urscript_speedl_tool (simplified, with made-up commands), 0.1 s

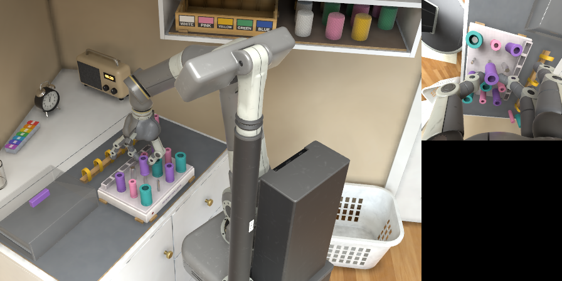R -207 1011 1175, -6 100 2, -92 -6 38, 25, tips 0 -26 175, 30 95 176, 0 22 178, -30 94 176. Base. Camera 1986, 1 62 78, 100 -1 0

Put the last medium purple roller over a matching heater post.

speedl(in_tool([0.000, -0.004, 0.101, 0.00, 0.00, 0.00]), a=5)
rq_move(238)
set_thumb([0.000, 0.000, 0.000])
set_index([0.000, 0.000, 0.000])
set_middle([0.000, 0.000, 0.000])
set_ring([0.000, 0.000, 0.000])
set_base([0.000, 0.000, 0.00])
